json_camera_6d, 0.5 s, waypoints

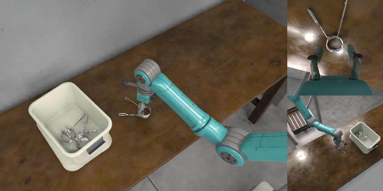R 4 49 1094, -4 56 83, 41 -74 53, 72. Camera 961, 0 -59 -81
{"arm": {"position": [0.004, 0.049, 1.094], "rotation": [-0.911, -0.357, 0.205, 0.411, -0.745, 0.526], "gripper": 0.072}}

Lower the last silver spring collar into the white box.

{"arm": {"position": [0.003, 0.066, 1.117], "rotation": [-0.912, -0.332, 0.241, 0.410, -0.740, 0.533], "gripper": 0.082}}
